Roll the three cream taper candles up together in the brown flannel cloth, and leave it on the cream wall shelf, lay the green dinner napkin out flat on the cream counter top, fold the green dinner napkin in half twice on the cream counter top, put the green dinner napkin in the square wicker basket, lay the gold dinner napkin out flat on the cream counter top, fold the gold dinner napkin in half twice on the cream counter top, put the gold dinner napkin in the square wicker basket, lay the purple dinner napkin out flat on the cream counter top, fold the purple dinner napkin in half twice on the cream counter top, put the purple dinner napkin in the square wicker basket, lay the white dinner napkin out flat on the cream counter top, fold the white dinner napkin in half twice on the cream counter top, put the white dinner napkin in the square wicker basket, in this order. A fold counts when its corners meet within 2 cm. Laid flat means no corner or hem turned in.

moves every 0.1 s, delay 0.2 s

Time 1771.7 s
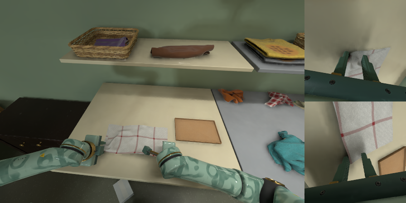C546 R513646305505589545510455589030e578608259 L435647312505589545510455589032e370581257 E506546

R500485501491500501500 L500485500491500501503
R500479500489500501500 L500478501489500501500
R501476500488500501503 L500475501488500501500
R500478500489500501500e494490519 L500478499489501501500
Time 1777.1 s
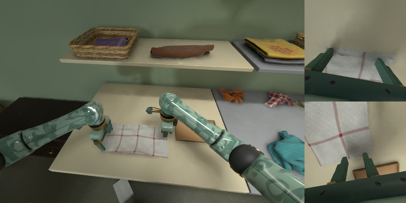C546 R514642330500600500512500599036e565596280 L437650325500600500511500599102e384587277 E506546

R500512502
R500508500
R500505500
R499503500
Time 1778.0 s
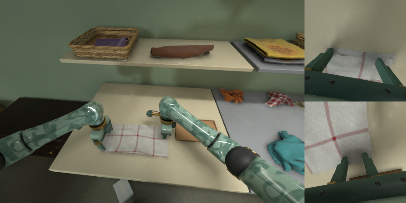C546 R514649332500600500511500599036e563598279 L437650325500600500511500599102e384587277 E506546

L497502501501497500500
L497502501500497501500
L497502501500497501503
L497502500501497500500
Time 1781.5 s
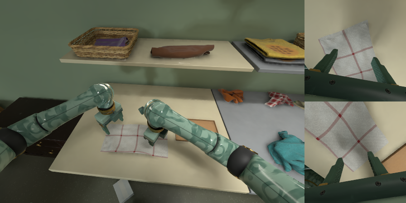C546 R500633317501599511560491579058e562597279 L450634334500600499560500580082e393584289 E506546

R484499493503517502504 L516500506500517500497
R485500494502516502500 L515501504501516500500
R485501495501515502500 L514501504501515500500
R485502496501515502500 L514502504501516500500e514507504
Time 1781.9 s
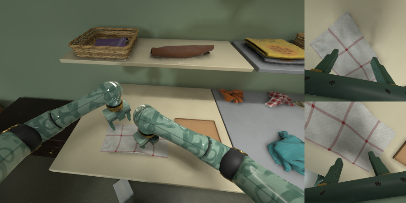C546 R493634313501599514580490560062e556599278 L457634337500600499579500561079e400586293 E506546

R485503496501516503503 L515504503500516500500e515508503
R484505496501516503500 L515505503500516500500
R484505497501516503500 L514505503501516500497
R484505497501515502500 L514506502501516500500
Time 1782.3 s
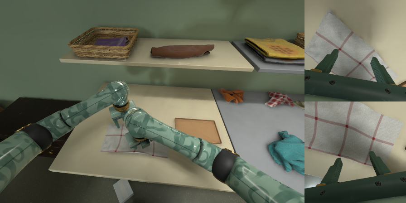C546 R486635312501599515592493539065e550599277 L464635338500600499592500540079e406588295 E506546

R485505497501515502504 L513507502500515500500
R487506498501515503500 L512506503500515500500
R487505498501514503500 L512505502501515500500
R489505498501513502500 L510505501501513500500
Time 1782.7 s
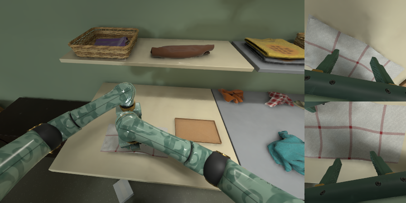C546 R479637311502599516599495516069e544600276 L469638340500600499599500517076e412590296 E506546

R490504498501512502504 L508505501500512500500
R493503499501511502500 L506504501500511500500
R495502499501509502500 L505502501500510499500
R498501499500506501500 L503501500500506500500
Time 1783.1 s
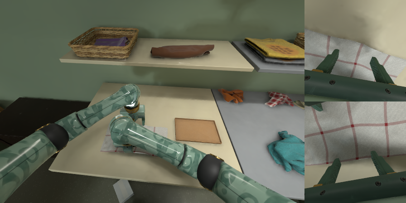C546 R475640311502599517600498497073e539600274 L474640340500600500600500497076e417591297 E506546

R499500500500503501500 L501500500501503500500
hold
hold
R500499499
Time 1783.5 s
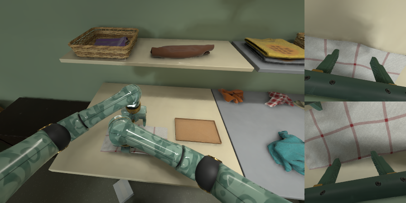C546 R474640311502599517599500489073e537601273 L474641341500600500599500489076e418591297 E506546

hold
R500500500500501500500
R501502500 L500502500
R501505499500500500500 L499505500
R502509499 L499509501
R503511500 L499511501
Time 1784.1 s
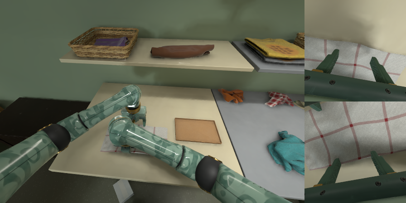C546 R474641311502599517599500488073e537601273 L474642341500600500599500489076e418591296 E506546

R502512499 L499512501
R501512499 L500511501
R501510499 L500510500
R501508500 L500508500
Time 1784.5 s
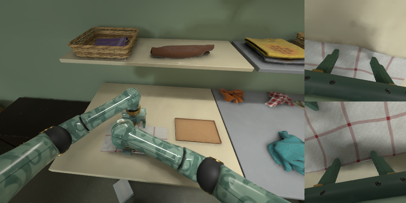C546 R475646310502599517599500488073e539602272 L474647341500600500599500489076e419593295 E506546

R500507499 L500506500
R500505499 L500505499
R500502500 L500503499500500500497
hold
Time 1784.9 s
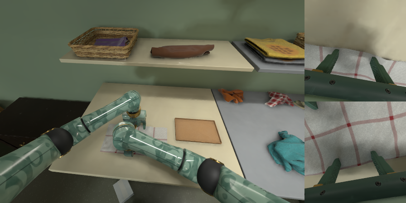C546 R475649310502598517599500488073e539603272 L474650342500600500599500489076e419594294 E506546

hold
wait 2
R500502500500500500490 L500503499500500499490
R500502500500500500490 L500503499499500499490
L500503500499500500503
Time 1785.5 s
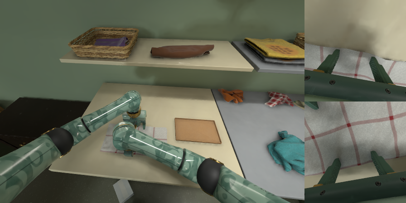C546 R475649311502598517599500489073e539603272 L474650342500600500599500489073e420594295 E506546

R500502500500500501503
R500502500500500500494 L500503499500500499490
R500502500500500500490 L500503499500500499490
L500503499500500500503
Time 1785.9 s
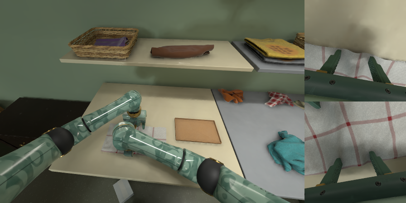C546 R475649311502598517599500489066e539603272 L474650342499600500599501489066e420594295 E506546

R501502500500500500503
hold
R500502500500500500490 L499503500500500499490
R500502500500500500490 L499503500500500499490
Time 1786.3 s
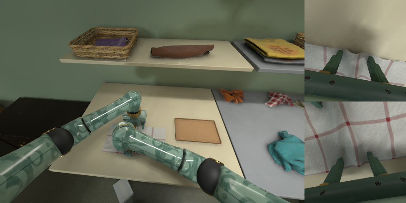C546 R475649311502598517599500489058e539602272 L474650342499600500599501489059e420594295 E506546

hold
R501502500500500500503 L500503499499500500503
R501502500500500501493 L500503499499500500493
R501502500500500500490 L500503499500500500490
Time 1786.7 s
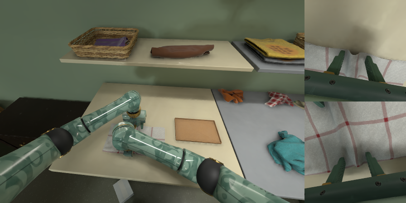C546 R475649311502598517599500489049e539602272 L474650342500600501599500489050e420594295 E506546

hold
R500502500500500500503 L500503499500500499503
R500502499500500501493 L500503499499500499493
R500502499500500500490 L499503499499500500490
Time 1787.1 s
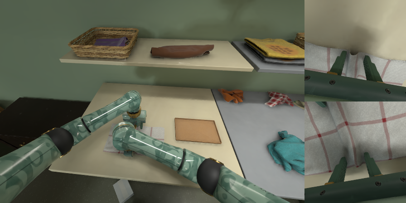C546 R475649311502598518599500489042e539603272 L474650342500600500599501489042e420594295 E506546

hold
R500502500499500500503 L500503499500500500504
hold
hold
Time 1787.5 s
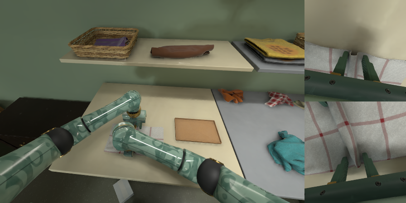C546 R475649311502598518599500489035e539603272 L474650342500600500599500489034e420594295 E506546

hold
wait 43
R501502500500500500490 L499503500500500500490
R501502500500500500490 L499503500500500500490
hold
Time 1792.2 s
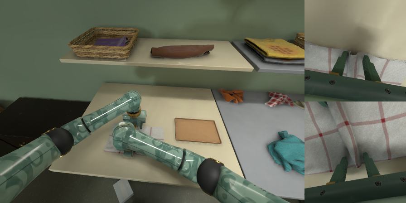C546 R475649311502599517599500489035e539603272 L474650342500600500599500489036e420594295 E506546

R500502500 L500503499499500499503
R500502500500501500492 L500503499500500499493
L499503500500500500490
hold
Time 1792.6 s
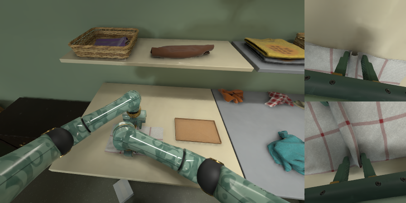C546 R475649311502599517599500489028e539603272 L474650342500600500599500488025e420594295 E506546

R501502500500500500503 L500503499500500500503
R501502500500500500493 L500503499500500500493
R500502500500500500490 L499503499500500500490
hold
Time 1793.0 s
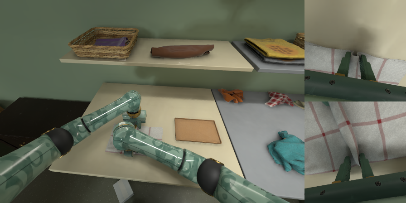C546 R475649311502598517599500488020e539603272 L474650342500600501599500488018e420594295 E506546

R501502500500500499503
R501502500500500499495 L499503500499500500495
hold
hold
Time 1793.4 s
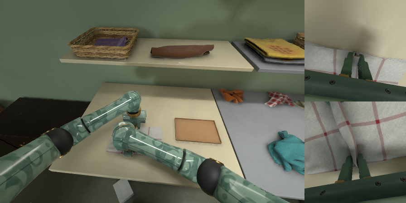C546 R475649311502598517599500488016e539603272 L474650342500600501599500488011e419594295 E506546

hold
L499503499500500500494
L500503499500500500494
L500503500500499500495
L500503500500499500495
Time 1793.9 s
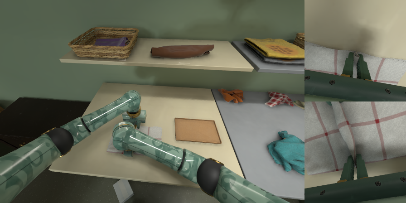C546 R475649311502598518599500488008e539603272 L474650342500600500599500488010e420594295 E506546

L499503499500500500495
hold
hold
hold
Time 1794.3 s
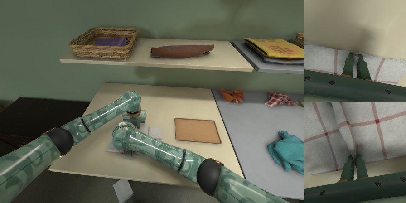C546 R475649311502598518599500488008e539603272 L474650342500600500599500489010e420594295 E506546

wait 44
R500502499500500500504 L500503500499500500508
hold
R500502500500500500505 L499502499500500500510
R500501500 L499502499500500500506
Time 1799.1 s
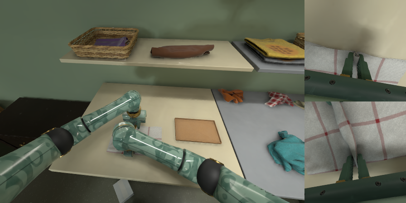C546 R475649311502598518599500488012e539603272 L474650342500600500599500489011e420594295 E506546

L499502500500500500494
L500502500500500500491
hold
R501501500500500500491
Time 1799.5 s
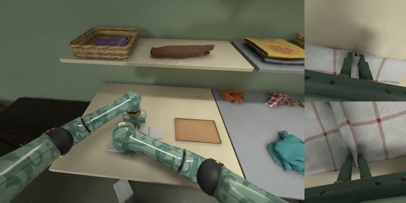C546 R475649311502598518599500488017e539603271 L474650342500600500599500489011e420594295 E506546

hold
hold
R500501500499500500503
R500501500499500500495 L500502499500500500494
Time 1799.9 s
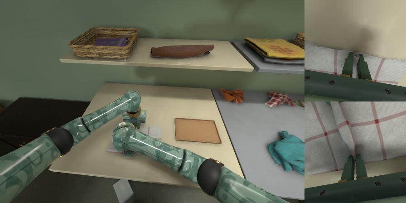C546 R475649311502598518599500488006e539603271 L474650342500600500599500489011e420594295 E506546

R500501500500500500500 L500502499500500500494
L500502500500500500495
L500502500500500500495
L500502499500500500495
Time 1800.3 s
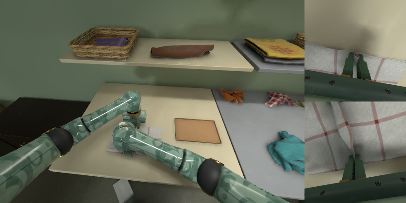C546 R475649311502598517599500488003e539603271 L474650342500600500599500489010e420594295 E506546

hold
hold
hold
L499502500500500500510
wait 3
